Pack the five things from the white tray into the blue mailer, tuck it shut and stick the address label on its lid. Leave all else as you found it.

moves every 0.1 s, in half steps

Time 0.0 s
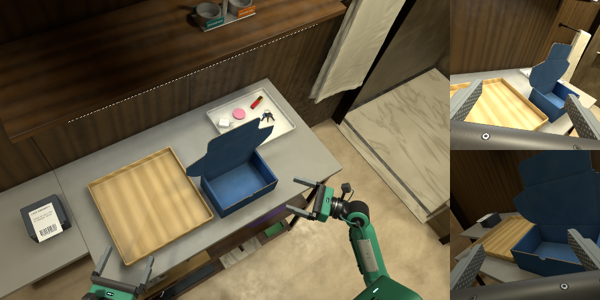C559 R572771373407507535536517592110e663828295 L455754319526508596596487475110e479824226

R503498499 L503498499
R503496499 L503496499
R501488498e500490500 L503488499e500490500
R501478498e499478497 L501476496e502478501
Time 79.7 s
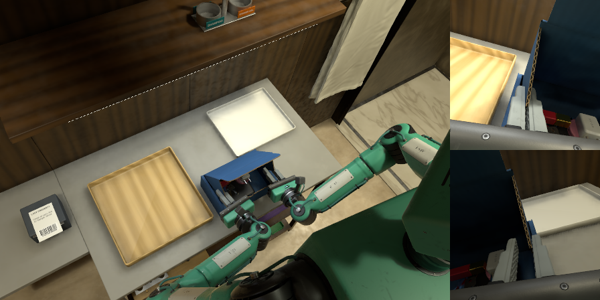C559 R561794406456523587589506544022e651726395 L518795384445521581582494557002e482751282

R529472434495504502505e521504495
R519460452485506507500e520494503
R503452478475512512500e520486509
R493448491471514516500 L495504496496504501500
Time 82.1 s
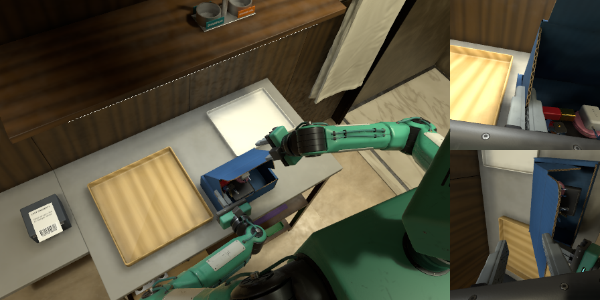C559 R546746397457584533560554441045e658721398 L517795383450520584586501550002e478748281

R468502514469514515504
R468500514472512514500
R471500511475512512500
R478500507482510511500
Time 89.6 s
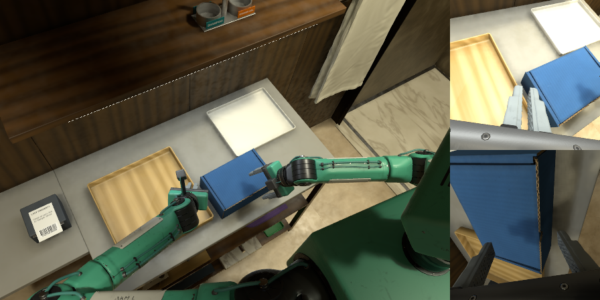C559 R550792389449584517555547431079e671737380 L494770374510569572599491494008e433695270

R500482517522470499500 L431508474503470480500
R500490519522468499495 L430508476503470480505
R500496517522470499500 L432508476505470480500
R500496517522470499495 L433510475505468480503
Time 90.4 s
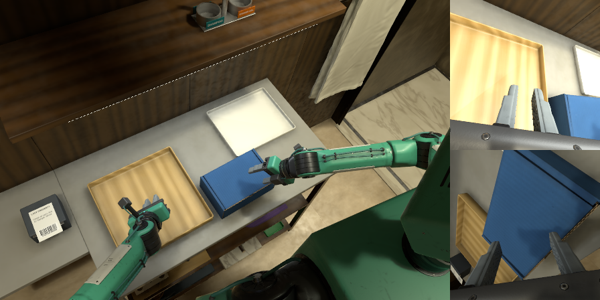C559 R549789396443580519576560478064e672727389 L464774364497564577586463534019e434690249

R501496515522470499500 L433508475503468480500
R501494515522470499495 L433510475503470480500
R501496515522468499500 L433510475505470480500
R501496515521468501495 L431508472505470480505
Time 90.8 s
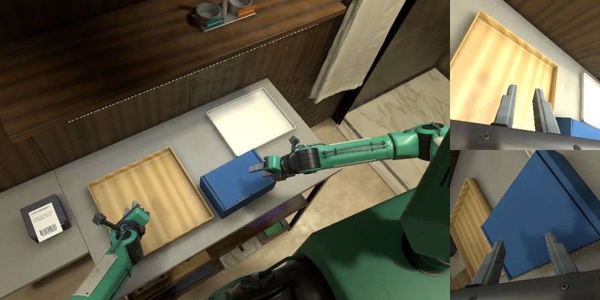C559 R549789400438577518579561510049e672721394 L447777358488563577567448553027e435688243

R501496515521470501500 L431508472503468480500
R502494513522470499495 L431508472503468480503
R504494514522470499500 L431510474503470480500
R503496516522470499495 L431510472503470480503
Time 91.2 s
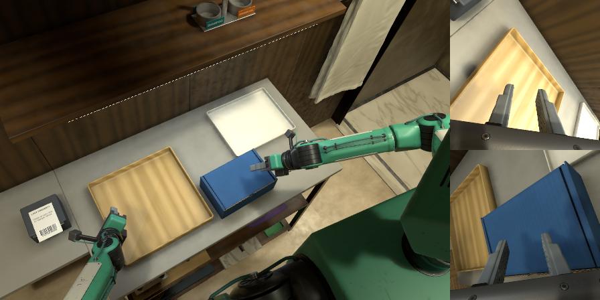C559 R549788404435574516573557537039e672715399 L431779353480564574544438565033e435686239

R501496515522470499500 L433508473505470480500
R501496515522470499495 L433508473505468480503
R502496513522470499500 L431508472503468480500
R502496513522470499495 L431508472503470480500
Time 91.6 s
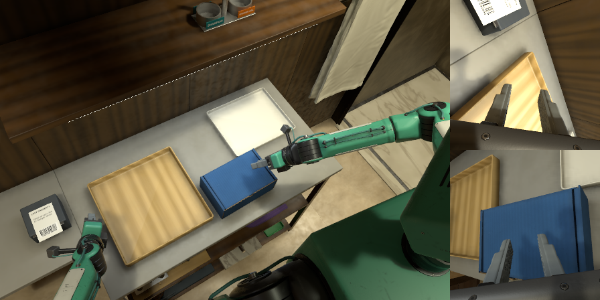C559 R548788407432572512563548561029e670708403 L416782347473566570517432571036e436685237

R502494513522470499500 L431510472503470480500
R501496515522470499495 L434512471503468480505
R501496515522470499500 L434510471503468480500
R502496513522468499495 L434510471503470480504
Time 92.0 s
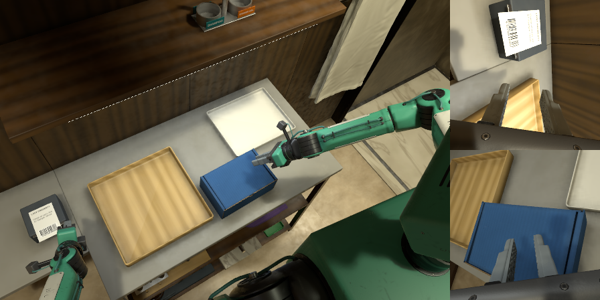C559 R548787410430571508546536581019e666700408 L401785341468569565490430570045e435684237

R504496514522470499500 L434508471505470480500
R504496514522470499495 L435512473505470480500
R502496511522470499500 L440530484502474482500
R502496513522470499496 L444542497501478485500
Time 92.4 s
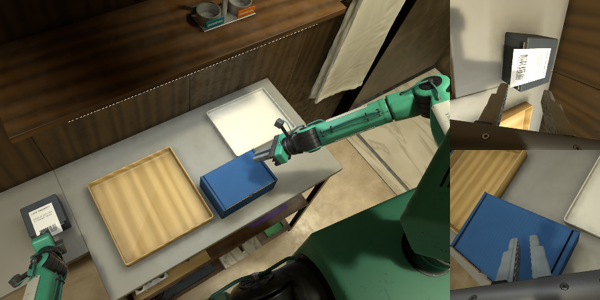C559 R548786414429570504526521594010e661691412 L386790337466573560466431564045e434685241

R502496513522470499500 L465540509500488494500
R503496516522470499500 L485530512
R502496511520472498500 L498514506
R504496508517476500497
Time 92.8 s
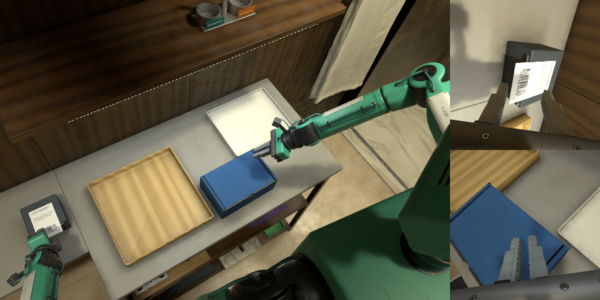C559 R548786417429571500505506600004e655683415 L382796339465573558462432563045e434690248

R504496508513480500500 L505498498
R502498505511486499500
hold
R504500501503498499500
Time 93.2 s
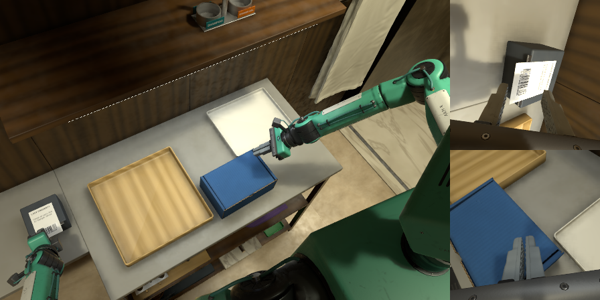C559 R548786418430571498497499600004e653681416 L382796339465573558462432563045e434690248

hold
hold
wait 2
L503498497
L504496495
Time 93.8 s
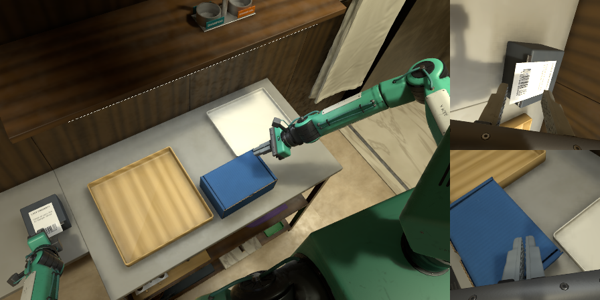C559 R548786418430571498496499600004e653680416 L382796339465573558463432563045e434690248

hold
hold
L504498499
hold
L502504505
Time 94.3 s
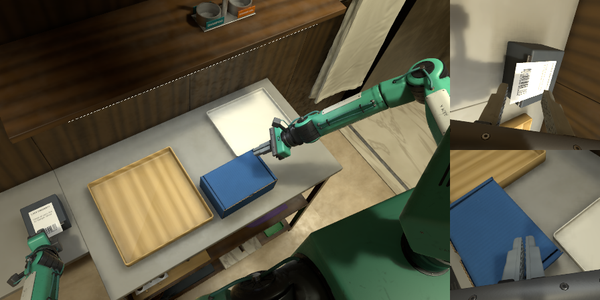C559 R548786418430571498496499600004e653680416 L382796339465573558463432563045e434690247

L500514513
L498528523
L496538535
L495538534500502500500
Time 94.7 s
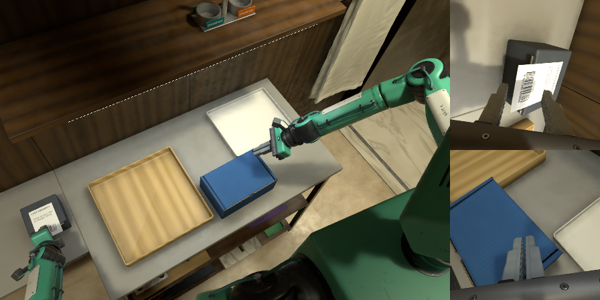C559 R548786418430571498497499600004e653680416 L381803345465573559463432563045e435695254

L497530528
L499516516502500501486
L502500505
L505488498500500500475
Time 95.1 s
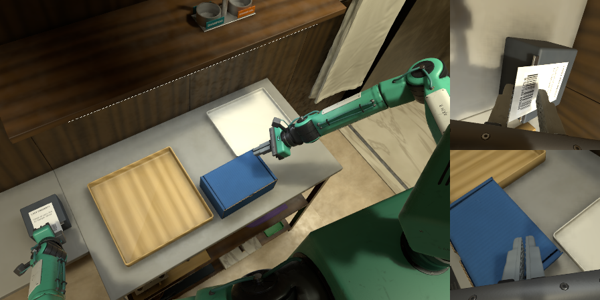C559 R548786418430571498496499600004e653680416 L380806348466573559463431563021e435699260

L504482495
L506484494500500500483
L506490494
hold
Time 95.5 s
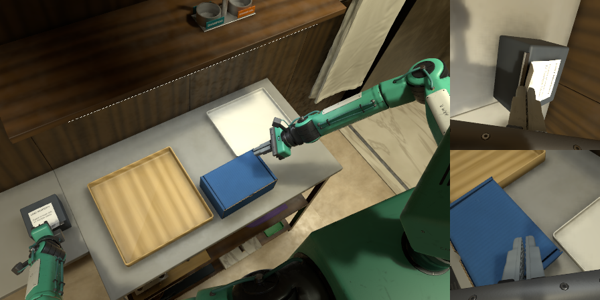C559 R548786418430571498497499600004e653680416 L380803349465572560464431562000e435697259

L507504492
hold
hold
hold
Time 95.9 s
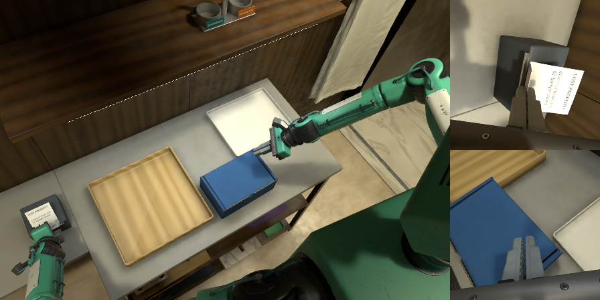C559 R548786418430571498497499600004e653680416 L380803348465572560464431562000e435697258

L505490498
L501476503
L498460512
L498450512
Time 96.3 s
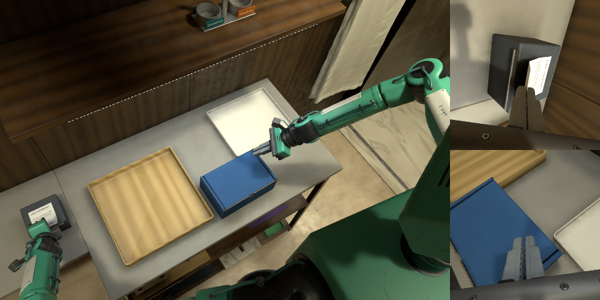C559 R548786418430571498496499600004e653680416 L379797350466573559463431563000e433692259

L499436508
L505426504
L520424503
R503498497 L540430507
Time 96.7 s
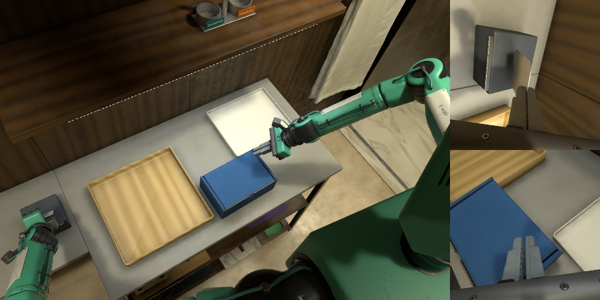C559 R548786418430571498496499600004e653680416 L380784351465573559463431563000e430680256

L567454515502500501500
L589478524505500504500
L600494528505500504500
L602498529505500504500
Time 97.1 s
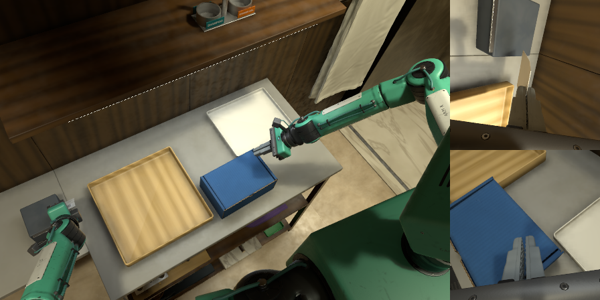C559 R548786418430571498497499600004e653680416 L397778356464571561464429561000e431681250

L604500530508500503500e503524510
L605500528508500503500e502526518
L607500528505500504500e503530522
L603502525505500504500e504532525
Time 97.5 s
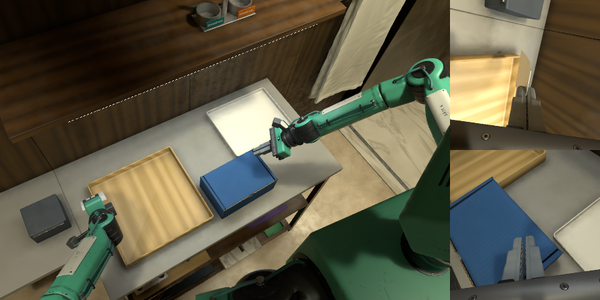C559 R548786418430571498496499600004e653680416 L422778363462567564466425557000e432686252

L605502528506502502500
L603502527506502502500
L603502527505500504500
L605502528505500504500
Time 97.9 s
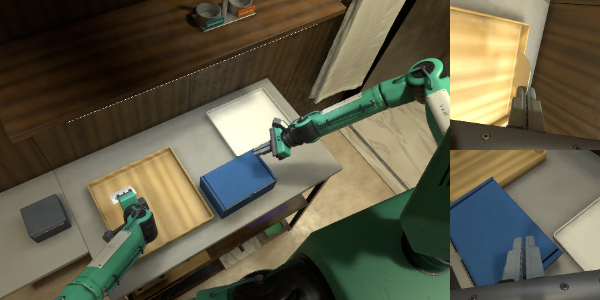C559 R548786418430571498496499600004e653680416 L444779369461563567468422554000e434694258

L605500528505500504500
L605500528505500504500e518552553
L607502528506500502500
L603502527506500502500
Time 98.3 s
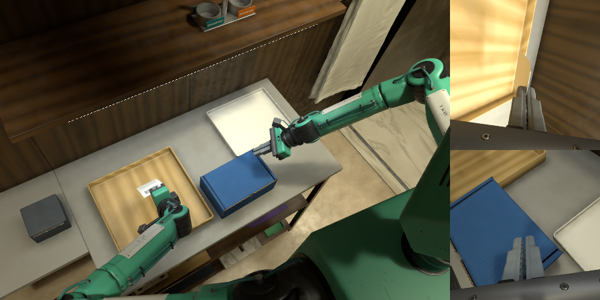C559 R548786418430571498496499600004e653681416 L464779375459560569469420552000e438705268

L603502525505500504500
L605502528505500504500e540560562
L605502528505500504500e544558564
L605502528505500504500e550558564
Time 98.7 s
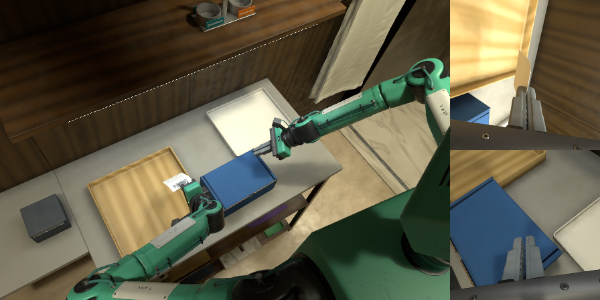C559 R548786418430571498497499600004e653680416 L489780382458556572472417548000e446719280

L603502525506500502500e555556561
L603500525506500502500
L601502526505500504500
L603502527505500504500
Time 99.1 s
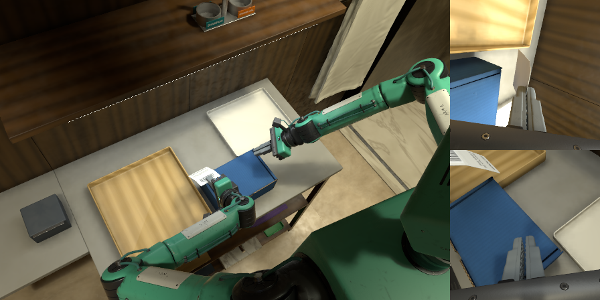C559 R548786418430571498497499600004e653680416 L511781388456552574474414545000e459731293

L603502527505500504500e575544560
L602500524506500502500e575536558
L593500524506500502500e573530551
R501498498 L586502521e572528544
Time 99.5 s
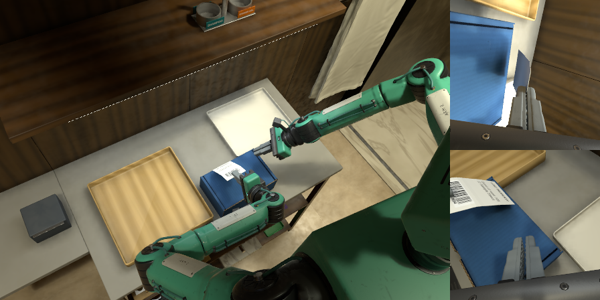C559 R549786418430571498497499600004e653680416 L532781394455548576475412541000e475739305

L564500516501500503500e554520533
L545498509502500501500e538512524
L522498503502500501500
hold
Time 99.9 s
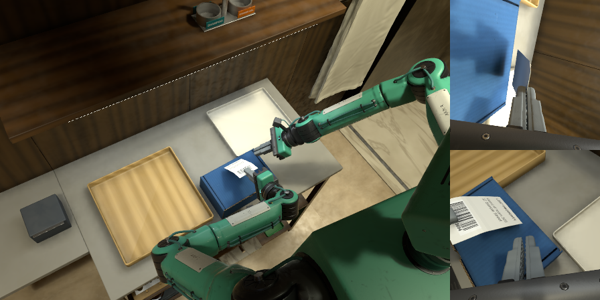C559 R549786418430571498497499600004e653680416 L541781397455547576476412540000e484743310

L499500497
hold
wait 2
L499498497
L496500499
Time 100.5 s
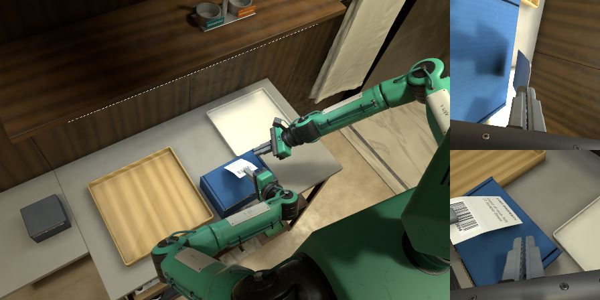C559 R549786418430571498497499600004e653680416 L540781397455547576476412540000e484743310

hold
hold
hold
L501510492504500501500
L503522486508500503500
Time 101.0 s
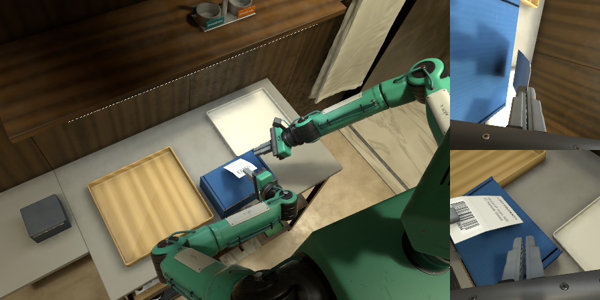C559 R549786418430571498497499600004e653680416 L540781397455546576476411540000e484743309

L504534482507498505500
R499498497 L504538482507498505500
R490504492 L505536485
R477512488499500502500 L505534485502500501500
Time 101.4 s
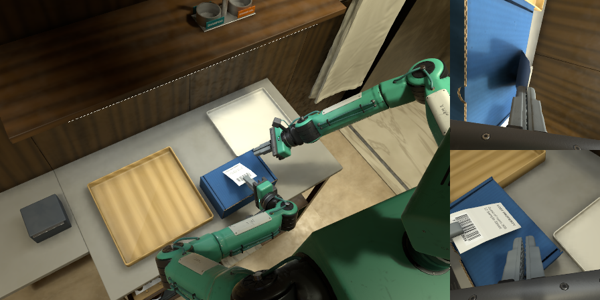C559 R548786418430571498497499600004e652681416 L541790393453541578479409535000e487746307

R462522483 L505530487
R453530477498498499500 L505530487
R449530476 L505528487e511504499
R455528478499498502500 L506522489
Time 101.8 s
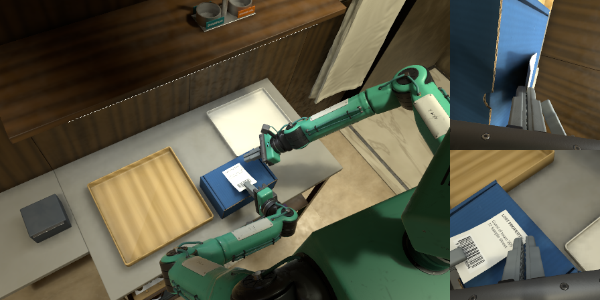C559 R538792414430571496495501600004e643688415 L542797391453541578478409535000e490748305

R470526483 L504512495
R487524489
R495522496
R499520497 L501498498500500500513
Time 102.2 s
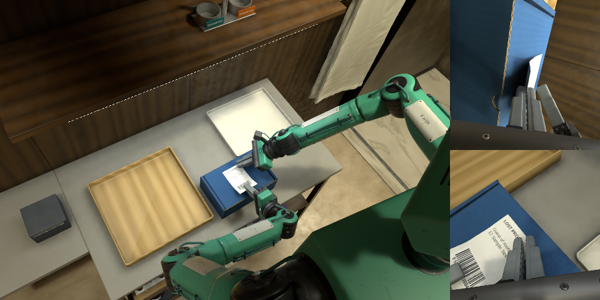C559 R534798412429570496495501600004e639694413 L543799390453541578479409535000e491748305

R501510498 L501494498
R501502496 L501492498
hold
hold
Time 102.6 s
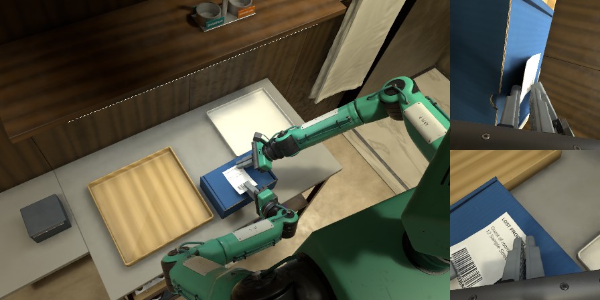C559 R534800412429570496495501600004e639696413 L543798390453541578478409535013e490748305

hold
hold
hold
R499498497
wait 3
R499502497
R499504497
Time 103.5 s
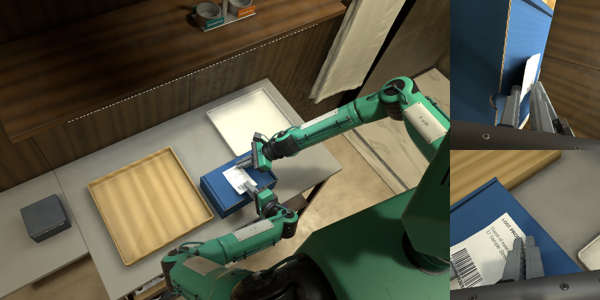C559 R534800412429570496495501600004e639696413 L543798390453541578479409535013e490748305

hold
hold
L507496486
R501506498 L516494472
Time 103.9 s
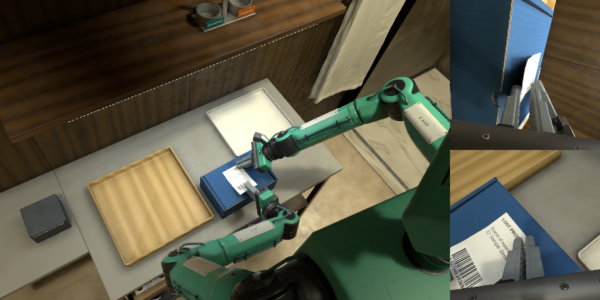C559 R534800412429570496495501600004e639696413 L544798388453541578478409535013e491748305

L523492457
L528490450502500501504
L521486444e501508484
R499504497 L511478438500500500510
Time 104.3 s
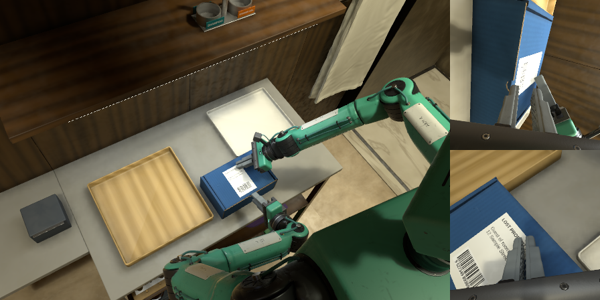C559 R534800412428570496495500600004e639696412 L549795377453540578479408534026e492750300

R499496496 L491466433
R501486492 L478458429500500500503
R507484473 L477462443
R513494456 L484474461
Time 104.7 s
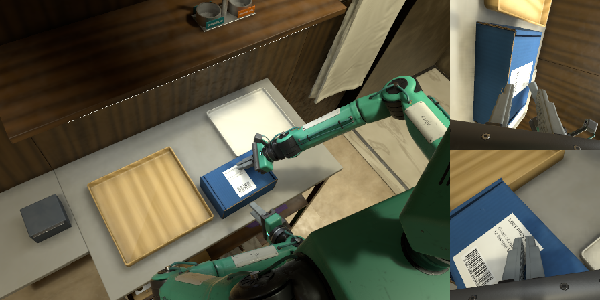C559 R535798408429570496495501600004e641695413 L545787365453541578478409535030e485750293

R511510462 L494488481
R507518481
R502514494
R501504498
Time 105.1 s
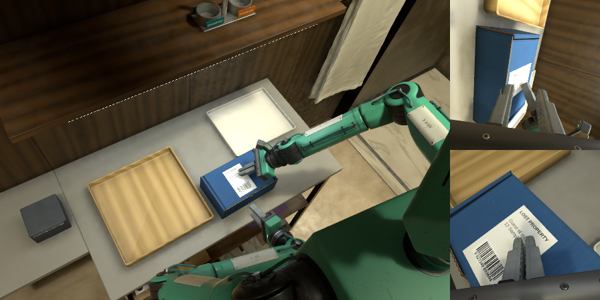C559 R536800405429570496495500600004e644699411 L545787363453541578478409534030e483749292

R501496496
R503486492
R507484473
R513492456e524518491
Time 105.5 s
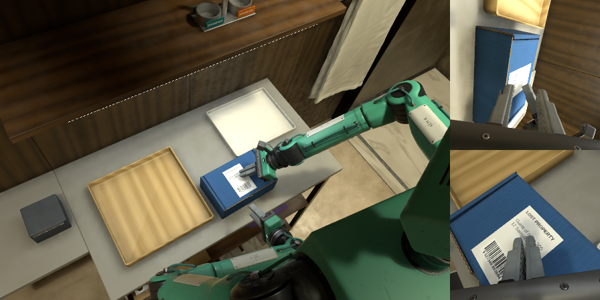C559 R536798402429570496495501600004e645698412 L545787364453541578478409534030e483749292

R512508464e519528488
R507518481
R501514492
hold
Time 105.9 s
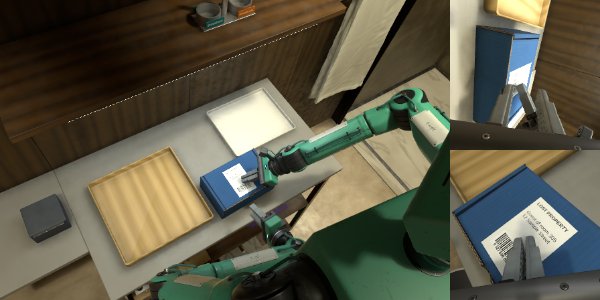C559 R538800398429570496495500600004e649703410 L545787363453541578478409534030e483749292

R499494496
R501486492
R507486475
R512494458
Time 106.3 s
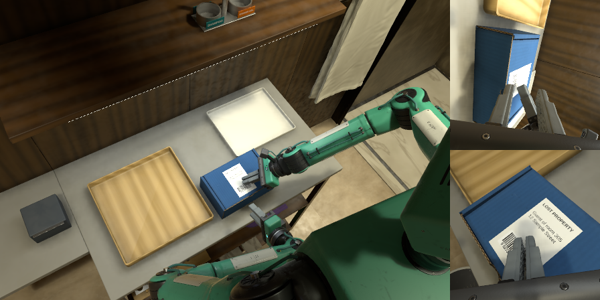C559 R539799394429570496495501600004e650702410 L545787364453541578478409534030e483749292

R511508462
R507518479
R502514494
hold
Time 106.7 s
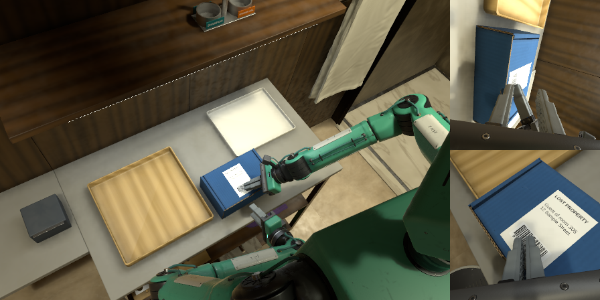C559 R540801391429570496495500600004e653706408 L545787363453541578478409534030e483749292

hold
hold
R499492497 L492488493500500500515
R501476498501500498512 L483478488500500500530e478490501
R512448502 L480474485
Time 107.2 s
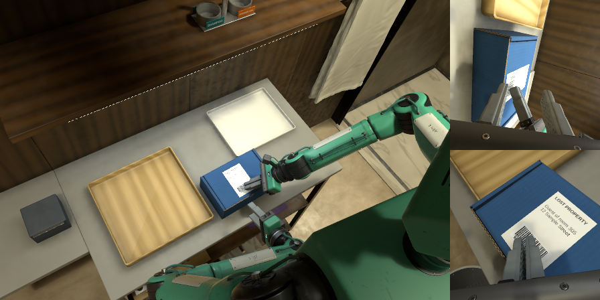C559 R540798391429570496495500600012e653705409 L543785362453541578478409535055e481748291

R526428505500500500524 L482478485
R538416507 L491486490
R547416506500500500518e545426516
R548418508e547424512 L501498498
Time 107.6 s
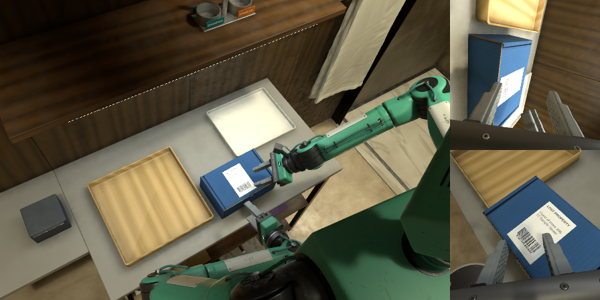C559 R548782392429570497495500600054e661691413 L541782361453541578478409535060e478747290

R542426508500500500506e542428508
R530446506e526446505
R518468502e514466503
R506484500e501482503
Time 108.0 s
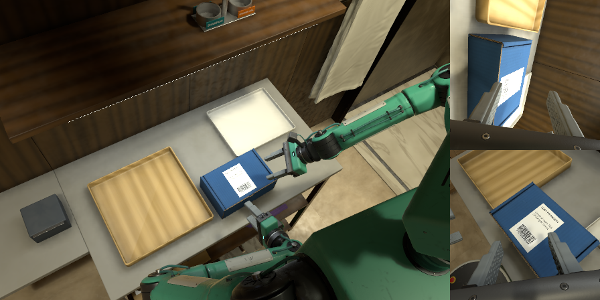C559 R555770394429570497496500600060e669679413 L541782361453541578478409535060e478747290

Re497494501
hold
hold
R501498496
